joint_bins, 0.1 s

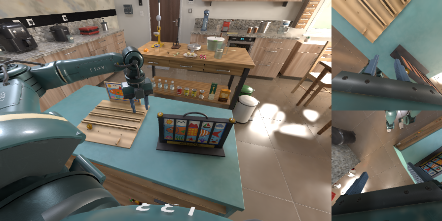R joints 135 60 -99 120 -55 104 -117, 320 -239 418, 0 0 -100, 0 100 0, 110. L joints 86 78 -83 111 -90 94 88, 398 384 232, 0 1 -100, 82 -58 0, 43. Torso joints 497. Base. Head 34 40. Camera 99 48 585, 63 43 -64, 56 -83 0

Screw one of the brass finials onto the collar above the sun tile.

128 128 128 128 128 128 128 255 124 142 128 127 128 123 127 101 128 128 128 128 128 128
